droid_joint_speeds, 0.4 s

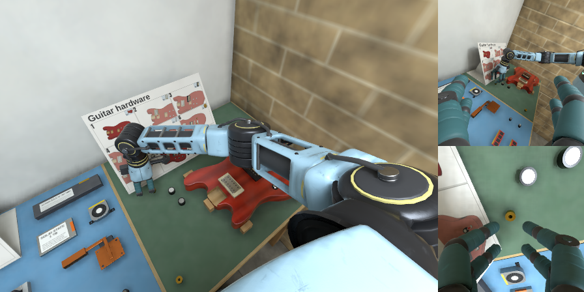R joints 61 16 -75 63 -114 76 60, 545 -61 55, 3 12 -99, -96 26 1, 30, tips 19 -23 131, 19 23 131, -19 23 131, -19 -23 131. L joints -27 46 50 107 -43 92 -136, 352 364 359, 36 -92 -14, -85 -38 37, 112, tips 19 66 131, 19 -66 131, -19 -66 131, -19 66 131. Torso joints 829. Base. Head -38 49. Camera 115 -46 664, 52 -40 -75, -61 -79 0

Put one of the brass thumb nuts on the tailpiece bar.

[-0.06, -0.08, -0.03, -0.19, -0.02, -0.13, -0.09, 0.73, 0.000, 0.000, 0.000, 0.000, 0.000, 0.000, 0.000, 0.000, 0.000, 0.000, 0.000, 0.000, 0.00, 0.00, 0.00, 0.00, 0.00, 0.00, 0.00, 0.00, 0.000, 0.000, 0.000, 0.000, 0.000, 0.000, 0.000, 0.000, 0.000, 0.000, 0.000, 0.000, 0.000, 0.000, 0.000, 0.000, 0.00, 0.00]
